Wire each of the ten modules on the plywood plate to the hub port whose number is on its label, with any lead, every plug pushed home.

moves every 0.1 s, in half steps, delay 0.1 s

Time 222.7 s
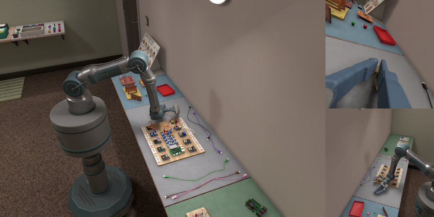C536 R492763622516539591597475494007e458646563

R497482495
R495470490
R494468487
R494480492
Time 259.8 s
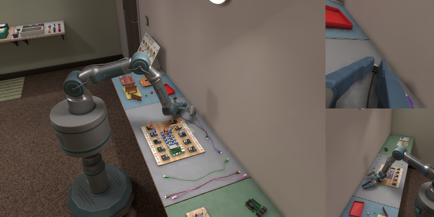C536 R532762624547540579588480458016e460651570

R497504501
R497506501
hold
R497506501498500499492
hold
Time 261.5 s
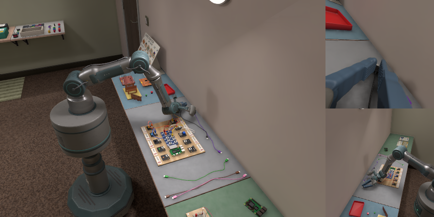C536 R532759623547540578588480457009e459649570

hold
R497498501
hold
hold
R495482496497496495500
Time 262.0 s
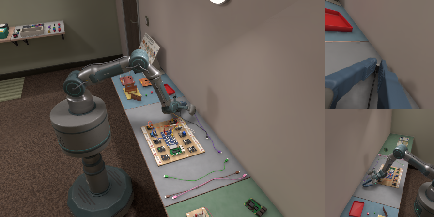C536 R532758623547540578588480457009e459647570

R492466493495492490500
R484446492493486483500
R477438494492482480500
R469432498489476477500
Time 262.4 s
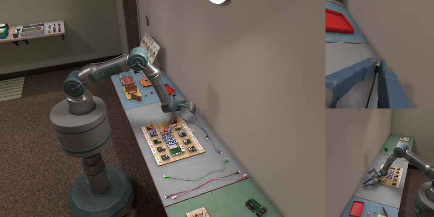C536 R530753622546540580589474462009e457643569

R464430501487472475500
R460430501486470472500
R459432503488472473500
R458436505488472473500
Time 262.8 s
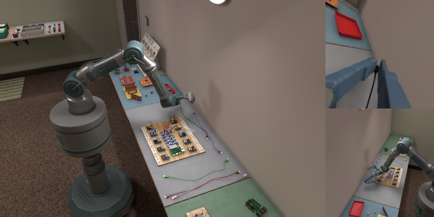C536 R524739621538540584588456481009e452631567

R456440504488470473500
R456442504488470473500
R458444505489470471500
R458446505491470472500
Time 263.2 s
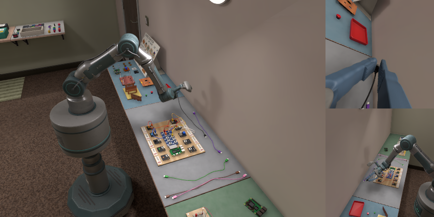C536 R516728622529541587579439502009e446621566

R461450504491470472500
R463450502490470473500
R464454501491470472500
R464454501491472472500
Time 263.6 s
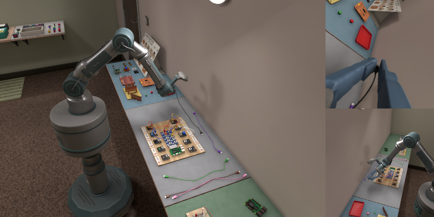C536 R509718623520542589563425521009e440614565

R466456499491472472500
R468458500491470472500
R471460499491470472500
R475462498491472472500
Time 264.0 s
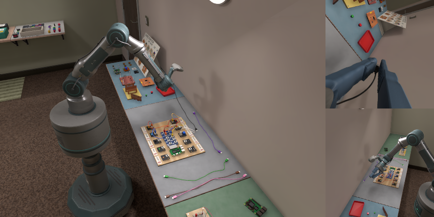C536 R502710623511545589541417537009e434608565

R475462498491472472500
R478464497491470472500
R480466497491470472500
R482466496492470472500
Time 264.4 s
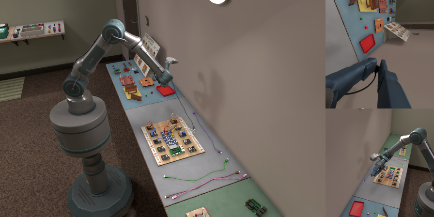C536 R498703622503550587515414549009e429603566

R484468497492470472500
R487468496492472472500
R487472496491472472500
R489472494491470472500
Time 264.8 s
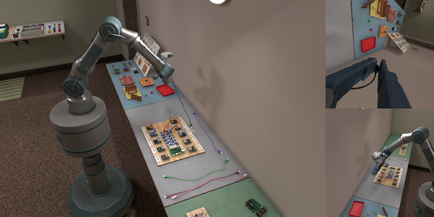C536 R495697621496555584488417554009e425600566

R491472495491470472500
R494474494492470474500
R496474494492470474500
R497476495490470473500
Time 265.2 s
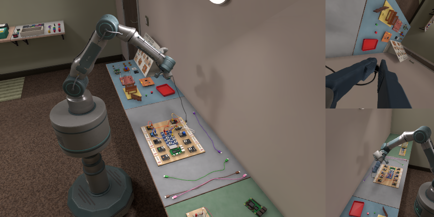C536 R494692620491561578461425554009e422597567

R497478495490468473500
R497480495490468473500
R503480492492468474500
R503480492489470475500
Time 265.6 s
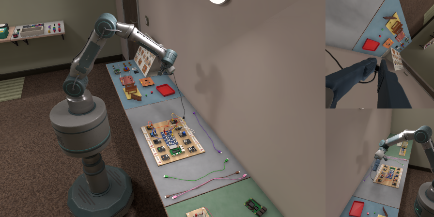C536 R494688619487568572437438547009e420596569

R503480491489468475500
R504482493489468475500
R505484491489468475500
R508484490489468477500
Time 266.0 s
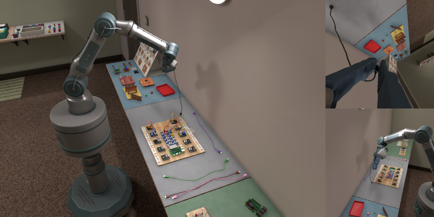C536 R495685617484576563419454535009e419596570

R506484487489466477500
R506488487488466479500
R508488488488466479500
R508488488487466481500
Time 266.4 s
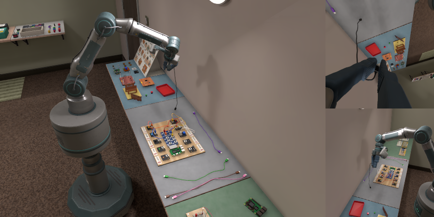C536 R497682615483583554406470518009e419596572

R507490485486466480500
R506490483485466482500
R506490483487464483500
R504492482485466487500
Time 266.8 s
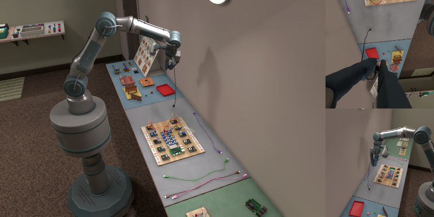C536 R499681612483589541401483497009e420596573

R501494484487470489500
R498494487489476490500
R496494488492480493500
R494496492493486496500
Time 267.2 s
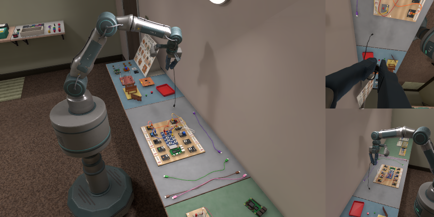C536 R501680609483594530403490477009e420596575

R494496492
R493496496498498499500
R495496496
hold
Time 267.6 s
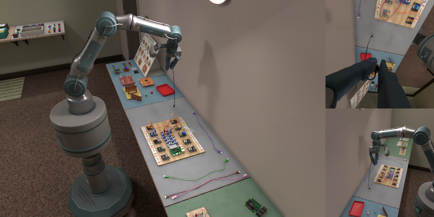C536 R500679607483595526405491471009e419596575

hold
hold
hold
hold
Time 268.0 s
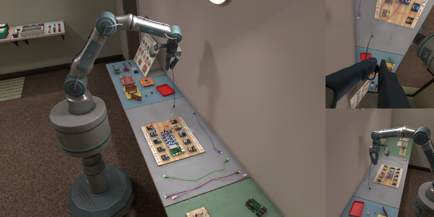C536 R500679607483595526405491471009e419596575

hold
hold
hold
hold
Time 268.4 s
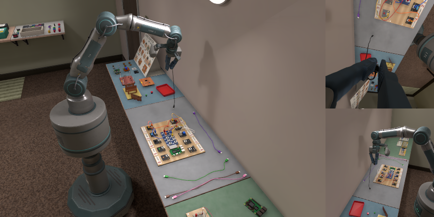C536 R500679607483595526405491471009e419596575

hold
hold
hold
hold
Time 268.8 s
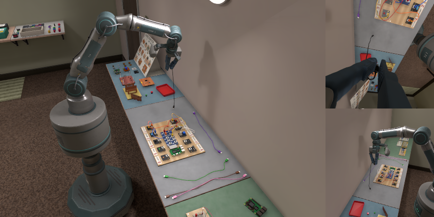C536 R500679607483595526405491471009e419596575

hold
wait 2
R496508501
R496522499
R496534492
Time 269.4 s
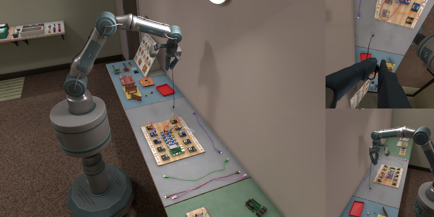C536 R500680607483595526405491471009e420596575

R498536480
R498528455501510498500
R500518430503524497500
R502516408503534497500
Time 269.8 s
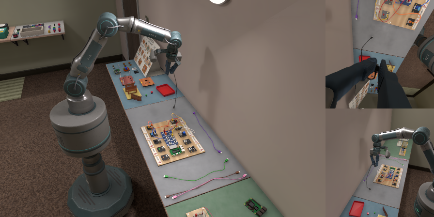C536 R500687603484595526404491473009e421597574

R503522398503540497500
R503530396503540497500
R502538395503542497500
R503546398503542497500
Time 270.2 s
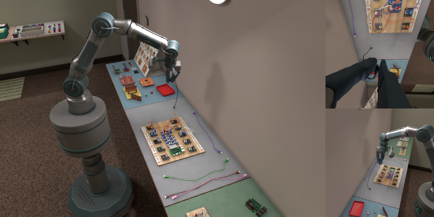C536 R502692584494594532400494498009e418595565

R503554398503542497500
R503562402503540497500
R502568406503540497500
R502574412503540497500
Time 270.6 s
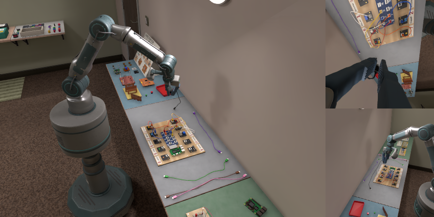C536 R503703563505593536404495526009e418596556

R503578417503540499500
R502584425503542499500
R503590429501542496500
R500596437501542496500
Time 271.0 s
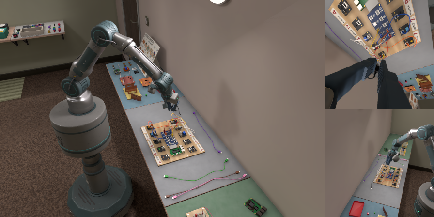C536 R504719546516592535415495552009e423600546

R501596441501540496500
R501594454503538497500
R502586463501534496500
R498574474501526498500
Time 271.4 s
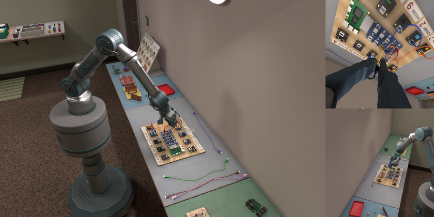C536 R505739535527591531432495573009e429609538

R498558480501520498500
R498540489501514498500
R498526493501510498500
R499510497
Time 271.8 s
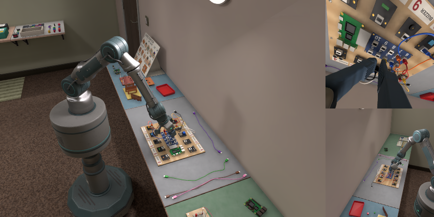C536 R505752530532590528444494583009e434615534

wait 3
R497498501
hold
hold
R497498501
